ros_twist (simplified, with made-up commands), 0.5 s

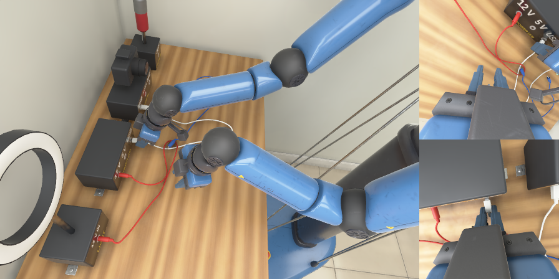R 660 -13 43, 39 0 -92, 0 -100 0, 13. L 519 119 103, 35 -8 -93, 34 -92 20, 28. Base. Camera 482 405 731, -4 -56 -83, -99 -10 11

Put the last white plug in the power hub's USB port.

right_twist: {linear: {x: 0.024, y: 0.002, z: 0.002}, angular: {x: 0.00, y: -0.04, z: 0.00}}
right_gripper: {position: 0.000}
left_twist: {linear: {x: 0.000, y: 0.000, z: 0.000}, angular: {x: 0.00, y: 0.00, z: 0.00}}
left_gripper: {position: 0.028}
cmd_vel: {linear: {x: -0.001, y: 0.000}, angular: {z: -0.001}}
